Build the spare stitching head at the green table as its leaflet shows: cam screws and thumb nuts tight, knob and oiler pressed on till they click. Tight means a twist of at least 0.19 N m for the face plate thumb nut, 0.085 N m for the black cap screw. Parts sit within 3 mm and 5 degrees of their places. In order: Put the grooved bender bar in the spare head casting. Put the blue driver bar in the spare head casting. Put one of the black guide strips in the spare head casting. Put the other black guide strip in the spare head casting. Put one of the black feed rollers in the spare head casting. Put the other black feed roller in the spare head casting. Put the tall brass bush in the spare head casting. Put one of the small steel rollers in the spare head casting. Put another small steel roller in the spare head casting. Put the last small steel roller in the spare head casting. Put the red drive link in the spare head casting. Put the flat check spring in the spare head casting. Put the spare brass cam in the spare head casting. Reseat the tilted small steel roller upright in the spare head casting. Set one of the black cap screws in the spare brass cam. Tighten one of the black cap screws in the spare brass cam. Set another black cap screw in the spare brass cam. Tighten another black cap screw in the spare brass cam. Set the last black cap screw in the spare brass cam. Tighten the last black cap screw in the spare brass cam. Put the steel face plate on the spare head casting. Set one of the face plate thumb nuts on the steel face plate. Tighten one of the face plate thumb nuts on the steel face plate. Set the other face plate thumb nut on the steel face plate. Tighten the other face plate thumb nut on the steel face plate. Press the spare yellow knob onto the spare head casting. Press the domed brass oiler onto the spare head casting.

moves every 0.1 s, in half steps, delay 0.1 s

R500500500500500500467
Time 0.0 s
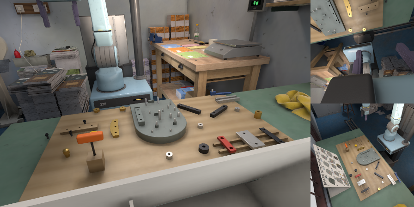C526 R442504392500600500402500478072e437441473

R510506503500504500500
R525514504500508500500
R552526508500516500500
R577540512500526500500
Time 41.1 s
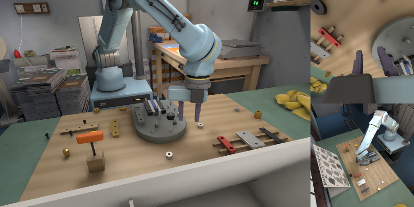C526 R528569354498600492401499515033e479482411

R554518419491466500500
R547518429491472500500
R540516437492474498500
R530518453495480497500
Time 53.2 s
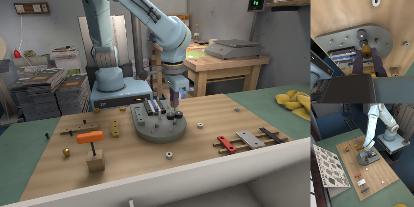C526 R510563379500600500523500403019e451468414

R468508497499502502500e481496502
Re496502498
R498504499500500500500
hold
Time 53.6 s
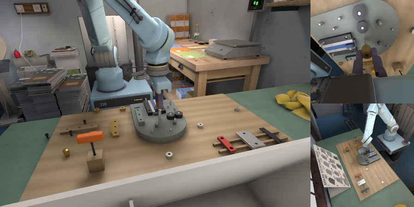C526 R501564378500600500522500402019e445466415

hold
R500506500
R501512498
R501514498
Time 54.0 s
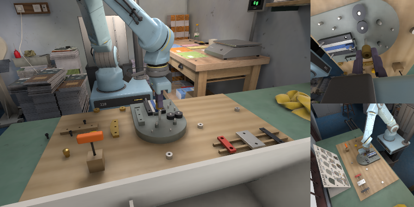C526 R501564378500600500522500402019e445467414

R500512500
R500514500
R500520500
R500522500
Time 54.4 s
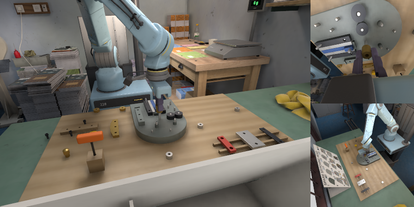C526 R501568378500600500522500402019e446468413

R500522500
R500522500
R500522500
R500518500
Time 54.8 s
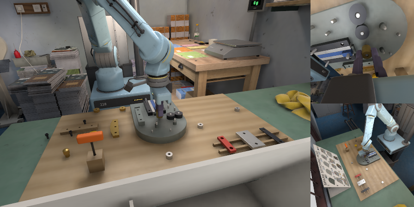C526 R501573378500600500522500402019e447470411

R500512500
hold
hold
R500502500500500500510
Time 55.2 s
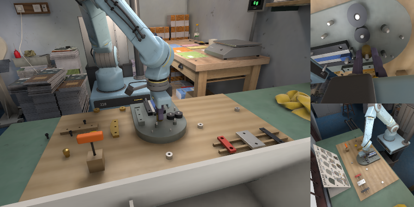C526 R501575378500600500522500402019e448471410

R500502500500500500507
hold
hold
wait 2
R500490500
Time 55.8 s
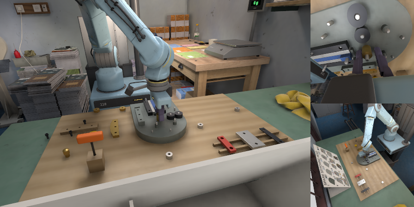C526 R501575378500600500522500402027e448471410

R499476502
R502458501
R510450498
R538460496
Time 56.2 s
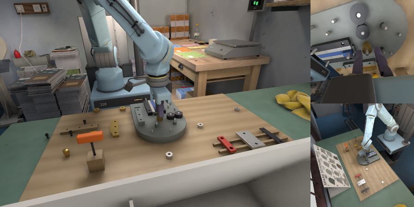C526 R501570378500600500522500402027e447469412

R566482493
R593508488
R606528486
R605542487
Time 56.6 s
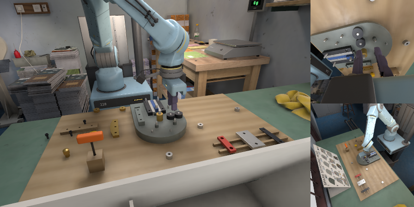C526 R514566376500600500522500402027e455471411

R593546488
R562538493
R531528496
R508514497
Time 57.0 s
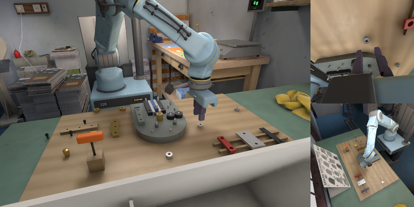C526 R534575374500600500522500402027e470484406

hold
hold
R500500500
R500502500
R501512503
